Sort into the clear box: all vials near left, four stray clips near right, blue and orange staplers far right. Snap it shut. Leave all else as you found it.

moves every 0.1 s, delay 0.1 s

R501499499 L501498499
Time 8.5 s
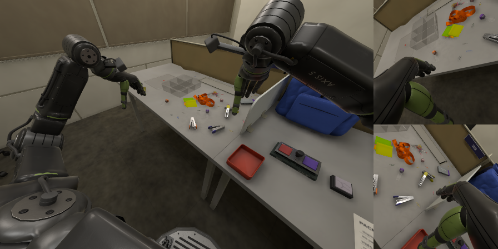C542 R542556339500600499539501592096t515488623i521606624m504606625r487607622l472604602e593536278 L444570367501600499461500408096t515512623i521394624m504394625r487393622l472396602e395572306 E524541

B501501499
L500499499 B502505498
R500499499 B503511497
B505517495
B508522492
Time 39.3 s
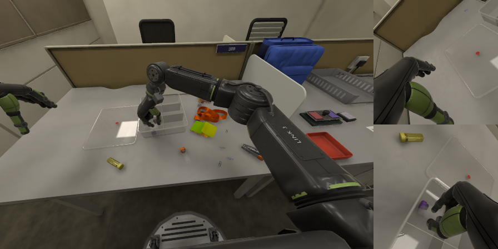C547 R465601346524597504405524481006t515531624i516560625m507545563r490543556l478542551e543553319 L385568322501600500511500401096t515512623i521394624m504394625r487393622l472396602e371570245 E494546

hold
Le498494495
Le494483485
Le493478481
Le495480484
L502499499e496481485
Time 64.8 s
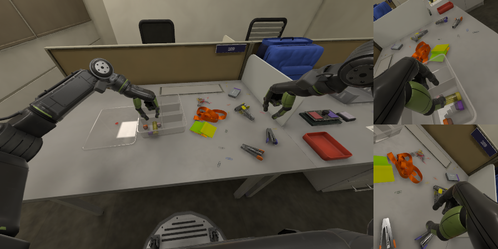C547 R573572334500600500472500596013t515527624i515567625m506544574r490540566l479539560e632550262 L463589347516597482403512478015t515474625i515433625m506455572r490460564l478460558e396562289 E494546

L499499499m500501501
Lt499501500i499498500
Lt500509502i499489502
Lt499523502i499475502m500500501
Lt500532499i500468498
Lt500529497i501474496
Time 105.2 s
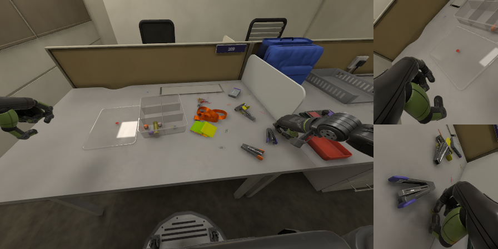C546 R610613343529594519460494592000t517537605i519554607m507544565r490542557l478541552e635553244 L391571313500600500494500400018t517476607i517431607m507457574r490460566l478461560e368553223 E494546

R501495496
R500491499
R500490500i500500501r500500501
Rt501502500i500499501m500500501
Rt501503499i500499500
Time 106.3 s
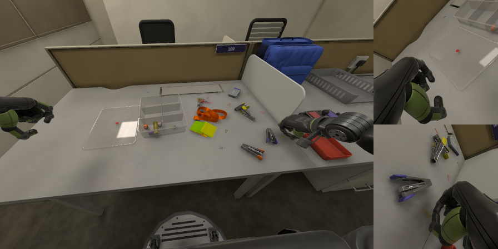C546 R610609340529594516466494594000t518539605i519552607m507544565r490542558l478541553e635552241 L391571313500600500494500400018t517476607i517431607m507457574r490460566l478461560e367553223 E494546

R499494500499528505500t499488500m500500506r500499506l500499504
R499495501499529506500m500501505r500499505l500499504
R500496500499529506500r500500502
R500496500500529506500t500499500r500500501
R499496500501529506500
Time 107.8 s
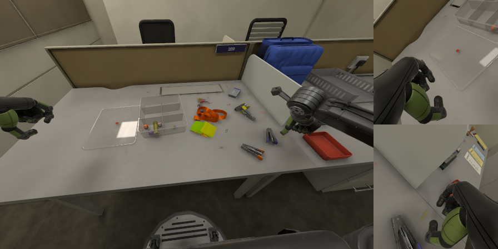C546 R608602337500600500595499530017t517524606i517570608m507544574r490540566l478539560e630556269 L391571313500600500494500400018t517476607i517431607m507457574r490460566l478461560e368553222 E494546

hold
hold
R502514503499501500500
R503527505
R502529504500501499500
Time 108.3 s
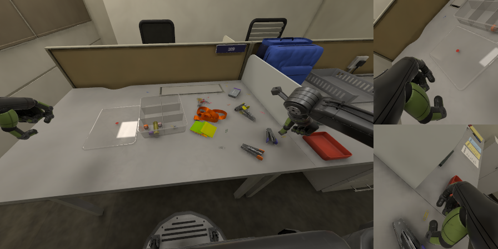C546 R609608338500600499596500528017t517524606i517570608m507544574r490540566l478539560e630558270 L391571313500600500494500400018t517476607i517431607m507457574r490460566l478461560e368553223 E494546

R501522501
R500511500
R500503500
R500501500
hold
Rt501504501i500496501
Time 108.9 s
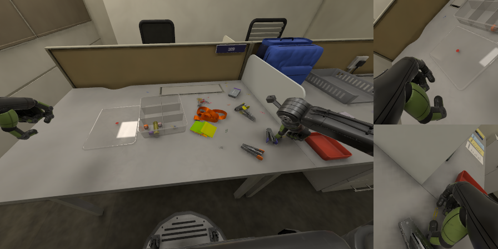C546 R609613339501600500596499527017t517524606i517569607m507544574r490540566l478539560e630559270 L391571313500600500494500400018t517476607i517431607m507457574r490460566l478461560e368553223 E494546

hold
Ri500495500
Rt500503500i500495500
Ri501495500
Rt500502500
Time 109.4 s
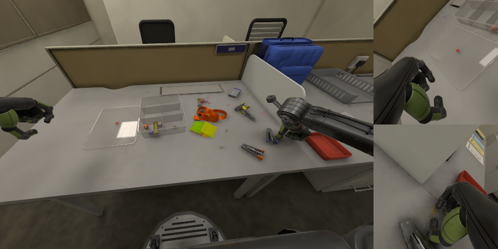C546 R609613339501600500596499527010t517529606i518563608m507544574r490540566l478539560e630559270 L391571313500600500494500400018t517476607i517431607m507457574r490460566l478461560e368553223 E494546

Rt500503500
Rt500503500
Rt500499500i500499500
Rt500502499i500497499m500500498r500500498l501500498
Ri500496499m500500497r500500497
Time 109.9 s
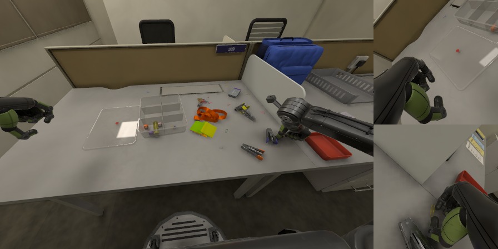C546 R609614339501600500596499527005t517531606i518560607m507544574r490540566l479539559e629559270 L391571313500600500494500400018t517476607i517431607m507457574r490460566l478461560e368553223 E494546

Rm500500497l501500497
Rt501502500m500500497r500500497
Rt500499501i499503501m500500497r500500497l500500498
Rm500500498r500501498l500501499
Rt500498501m500500501r500501500
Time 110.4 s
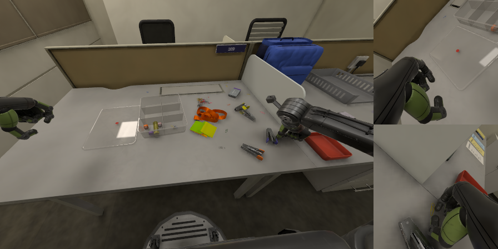C546 R609614338501600500596499527002t517534605i519558606m507544569r490540561l479539556e629559270 L391571313500600500494500400018t517476607i517431607m507457574r490460566l478461560e368553223 E494546

R500497500t500497501i499504501r500500502l500500501
R501493500t500494502i499507501m500499503r500500503l500500502
R501492502500496500500t500492502i499509501m500499503r500501503
R501494504500493500500i499507500m499500504r500500502l500500502
R501497505500491500500t500497499r500500502
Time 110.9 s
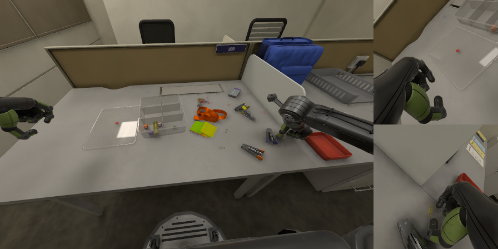C546 R609611339501600500595499531013t517526608i517567608m507543572r490541564l479540558e630559270 L391571313500600500494500400018t517476607i517431607m507457574r490460566l478461560e368553222 E494546

R501499504500491500500
R500501504500491500500l500500501
R500504504500492500500
R501506502500495500500
R501507501
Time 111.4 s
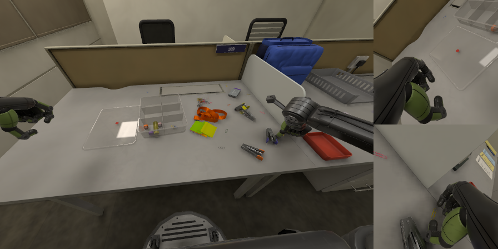C546 R609613341501600500589499546016t517525606i517570608m506543574r490541566l478540559e631558267 L391571313500600500494500400018t517476607i517431607m507457574r490460566l478461560e368553222 E494546

R500505500
hold
R500502500
Rt500499501
Ri500500501
R500500500500499501500
R499498501500497501500
R499498501500496500500
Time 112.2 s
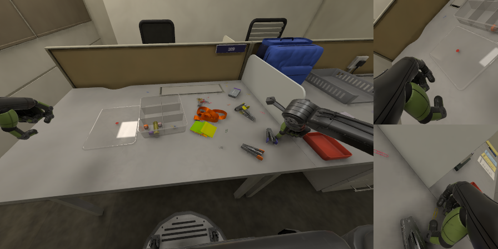C546 R610613341500600500588499547017t517524607i517569608m506543574r490541566l478540559e631558266 L391571313500600500494500400018t517476607i517431607m507457574r490460566l478461560e368553223 E494546

R499499501500496500500
R500501501
R500503500
R500503500
hold
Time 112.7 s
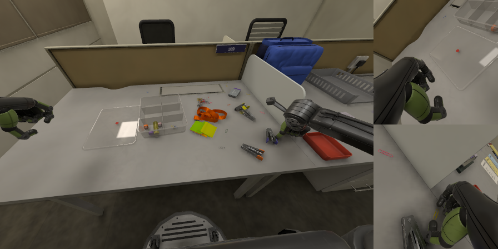C546 R609613342500600501586499551017t517524607i517569608m506543574r490541566l478540559e631558266 L391571313500600500494500400018t517476607i517431607m507457574r490460566l478461560e368553223 E494546

hold
Rt500505500i500495500
hold
hold
Ri500495500
Rt500499500i500499500
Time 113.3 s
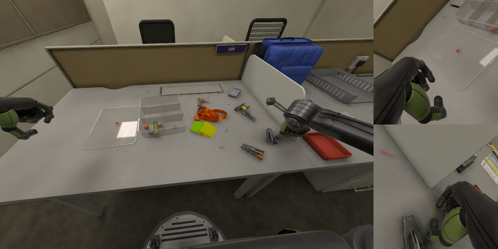C546 R609613342500600501586499551012t517527606i517565608m506543574r490541566l478540559e631558266 L391571313500600500494500400018t517476607i517431607m507457574r490460566l478461560e368553223 E494546

Rt500501499i500496499m500500497r500500498l501500498
Rr500500497
Rt501503499i501496499m501500497l501500497
Ri501495499m501500497r500500497
Rt500503499m500500497r500500497l500500498
hold
R500500500m500500497r499500497l500500498
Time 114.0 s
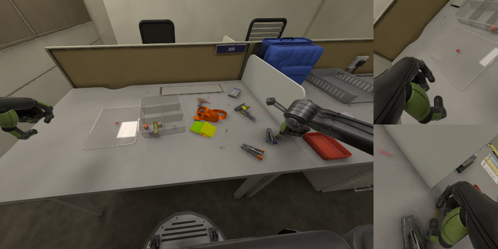C546 R609613342500600501586499551012t518528606i518565608m507543569r491541562l479540556e631558266 L391571313500600500494500400018t517476607i517431607m507457574r490460566l478461560e368553223 E494546

R500496500
R500493500m500500497r500501498l500501498
R500490500
R499484500
R497474500500499500500m500501499r499501499l500501499
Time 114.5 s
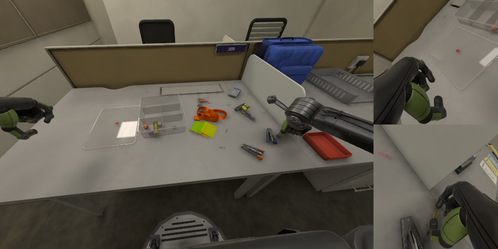C546 R609610342500600500586500551012t517528607i518565608m506543565r490541558l479541553e631557265 L391571313500600500494500400018t517476607i517431607m507457574r490460566l478461560e368553222 E494546

R492462501500495499500
R487453501500490498500
R474454502501484498500
R456463504502478498500e495492515 Le500500501
R442476506502474498500e492493522
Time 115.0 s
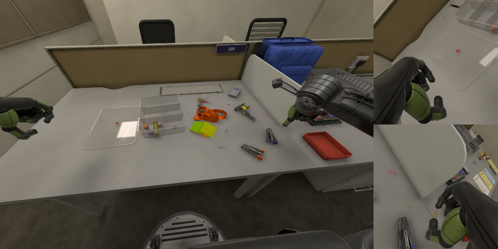C546 R603591342502600502578497563012t517528607i518565608m506544564r490542558l478542552e631555267 L391571313500600500494500400018t517476607i517431607m507457574r490460566l478461560e368553223 E494546

R437488506502471498500e490496524
R437496506503470498500e489500524
R438499506504469499500e489501522
R441500505504469499500e488501521
R443500505504469500500e487501520
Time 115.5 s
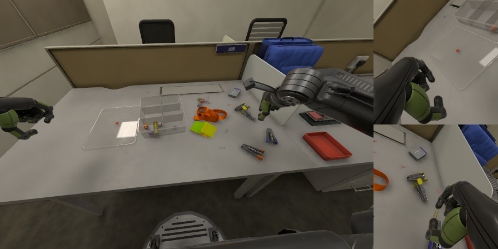C546 R566584345503599510529490595012t517528607i518565608m506544564r490542558l478542552e624554282 L391572313500600500494500400018t517476607i517431607m507457574r490460566l478461560e368553222 E494546

R443500505504469500500e487502520
R444500505504469501500e487502519
R444500506504469502500
R443500506504468502500
R441501506504469502500
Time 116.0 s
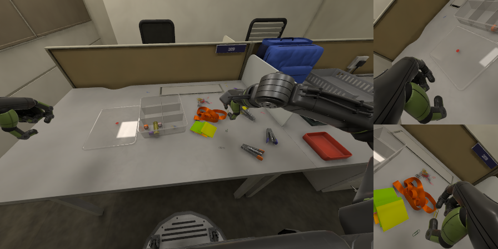C546 R538584347497599517477483596012t517528607i518565608m506544564r490542558l478542552e617555291 L391572313500600500494500400018t517476607i517431607m507457574r490460566l478461560e368553222 E494546

R439500507503469503500
R438501507503470503500e471504527
R437503507503472504500e467504527
R441508507503476503500
R449513506502481503500
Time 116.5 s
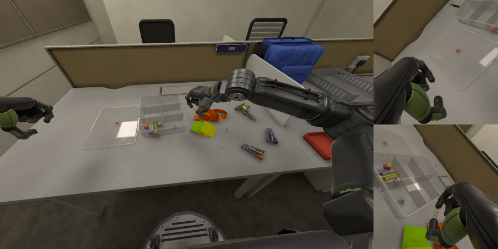C546 R504585350483597516430477568012t517528607i518565608m506544564r490542558l478542552e602557305 L391571313500600500494500400018t517476607i517431607m507457574r490460566l478461560e368553222 E494546

R462518505501486503500
R474518504501491502500
R486513502501495501500
R495506501500498501500
R500501500
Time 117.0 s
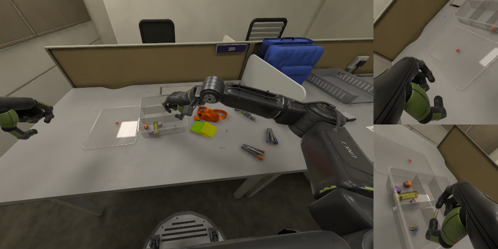C547 R485593352477596514417473549012t517528607i518565608m506544564r490542558l478542552e589562313 L391572313500600500494500400018t517476607i517431607m507457574r490460566l478461560e368553222 E494546

hold
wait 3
R502499499
hold
hold
hold
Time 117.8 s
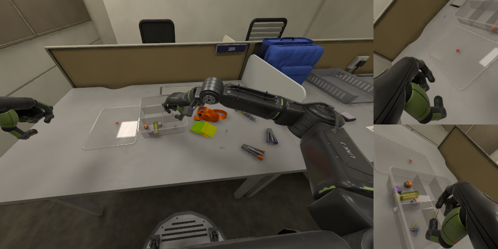C546 R485593352476596514417473548012t517528607i518565608m506544564r490542558l478542552e589563313 L391572313500600500494500400018t517476607i517431607m507457574r490460566l478461560e368553222 E494546

R502514500
R503528500
R502531500
R501525500500499500500e501509498
R501514499
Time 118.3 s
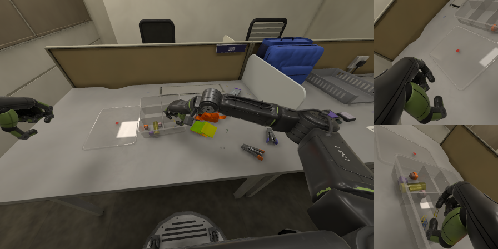C546 R485605352476596513417473548012t517528607i518565608m506544564r490542558l478542552e590569311 L391572313500600500494500400018t517476607i517431607m507457574r490460566l478461560e368553222 E494546

hold
R501500499
hold
R501499500
Rt500502499i500497498
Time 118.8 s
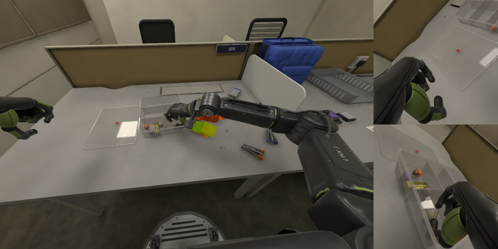C546 R485606352476596513416473548012t517528607i518565608m506544564r490542558l478542552e590569311 L391571313500600500494500400018t517476607i517431607m507457574r490460566l478461560e368553222 E494546

Rt500501500i500499500
Rt500499500i500501500
Rt500496500i500503500
Rt500495501i500504500
Rt500497500
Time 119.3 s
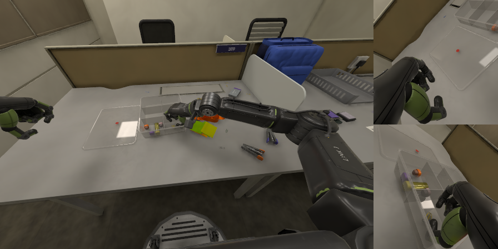C546 R485606352476596513416473548015t518525607i518567608m506544564r490542558l478542552e590569311 L391571313500600500494500400018t517476607i517431607m507457574r490460566l478461560e368553222 E494546

hold
hold
R501497499
R501487499
R501475500i500501500m500500502r500500502l500500502
R501466500t499501500m500499506r500500503l501498503
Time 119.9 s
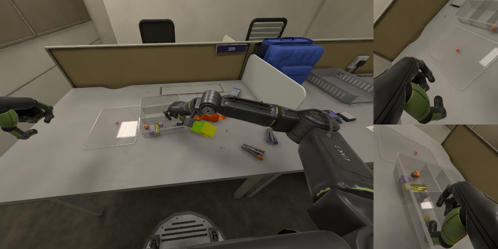C546 R485603352476596513416473548018t518523607i518569608m506544564r490542558l478542552e590568311 L391572313500600500494500400018t517476607i517431607m507457574r490460566l478461560e368553222 E494546

R501460499m500499507r500499504l500499502
R500461499m500500506r500500504l501498503
R500467499m500500504l501498503
R501481499r500500502
Rr500500502l500500502
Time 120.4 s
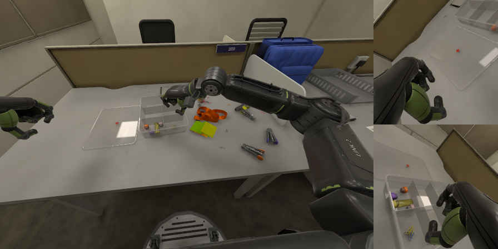C546 R485585352476596513416473548018t517524607i518570608m506543573r490542563l479539557e589559313 L391572313500600500494500400018t517476607i517431607m507457574r490460566l478461560e368553222 E494546

Rt500500499m500500501
R501499500r500500502
Rr500499501l500500501 B500501499
B502507493
Rr500499501 B506518481
B511532467
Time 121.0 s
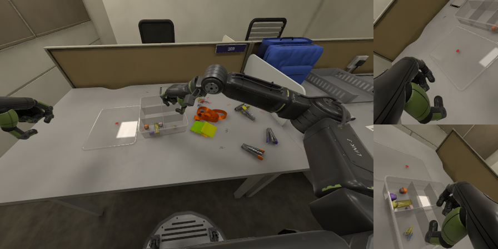C546 R485584352476596513416473548017t517524606i518570608m506543574r490541566l478539559e588558313 L391571313500600500494500400018t517476607i517431607m507457574r490460566l478461560e367553223 E494546

R496500501500500500500 B515543457
B518550449
B520554444
B519553444
B518550448
